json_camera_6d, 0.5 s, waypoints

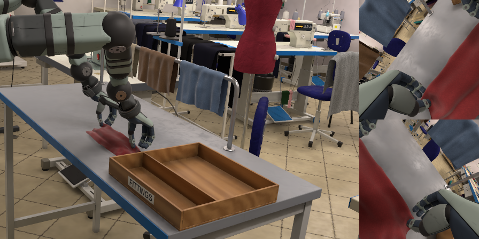R -128 75 1410, -14 96 26, 75 -7 65, 16, tips 13 25 105, 17 53 105, 4 54 105, -11 54 102. L -252 12 1570, -14 96 26, -84 2 -55, 13, tips 12 -26 104, 17 -53 106, 3 -52 105, -10 -52 102. Base. Camera 1354, 9 -95 -30
{"right": {"position": [-0.128, 0.075, 1.410], "rotation": [-0.643, -0.285, 0.711, 0.754, -0.068, 0.654], "gripper": 0.016, "thumb": [0.013, 0.025, 0.105], "index": [0.017, 0.053, 0.105], "middle": [0.004, 0.054, 0.105], "ring": [-0.011, 0.054, 0.102]}, "left": {"position": [-0.252, 0.012, 1.570], "rotation": [0.528, 0.295, -0.796, -0.837, 0.022, -0.547], "gripper": 0.013, "thumb": [0.012, -0.026, 0.104], "index": [0.017, -0.053, 0.106], "middle": [0.003, -0.052, 0.105], "ring": [-0.010, -0.052, 0.102]}, "base": [0.000, 0.000, 0.000]}

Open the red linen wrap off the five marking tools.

{"right": {"position": [-0.146, 0.052, 1.393], "rotation": [-0.644, -0.283, 0.711, 0.752, -0.065, 0.656], "gripper": 0.020, "thumb": [0.013, 0.023, 0.105], "index": [0.018, 0.057, 0.105], "middle": [0.004, 0.056, 0.105], "ring": [-0.011, 0.056, 0.102]}, "left": {"position": [-0.264, -0.013, 1.547], "rotation": [0.528, 0.299, -0.795, -0.838, 0.028, -0.546], "gripper": 0.020, "thumb": [0.012, -0.022, 0.104], "index": [0.017, -0.057, 0.106], "middle": [0.003, -0.056, 0.105], "ring": [-0.010, -0.057, 0.102]}, "base": [0.000, 0.000, 0.000]}
